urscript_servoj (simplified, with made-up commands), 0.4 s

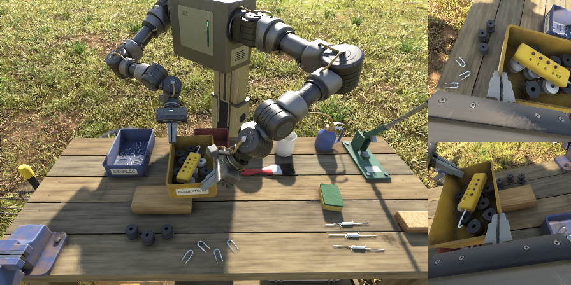R joints 65 -6 -90 95 -34 -58 -79, 478 235 167, 54 60 -59, 74 -67 0, 2. L joints 88 78 -108 98 -33 11 -110, 535 467 157, 48 -43 -77, -67 -74 0, 3. Torso joints 868. Camera 843 809 711, -55 -54 -64, -70 71 0
right: servoj([1.1403, -0.1097, -1.5728, 1.6632, -0.6005, -1.0049, -1.3740])
right: rq_move(250)
left: servoj([1.5384, 1.3596, -1.8904, 1.7166, -0.5726, 0.1988, -1.9138])
left: rq_move(249)
set_torso([0.868])

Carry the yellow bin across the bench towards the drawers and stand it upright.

right: servoj([1.1679, -0.3151, -1.6020, 1.3724, -0.5136, -0.8992, -1.4428])
right: rq_move(255)
left: servoj([1.5574, 1.3929, -1.8974, 1.4868, -0.6251, 0.3972, -2.0499])
left: rq_move(254)
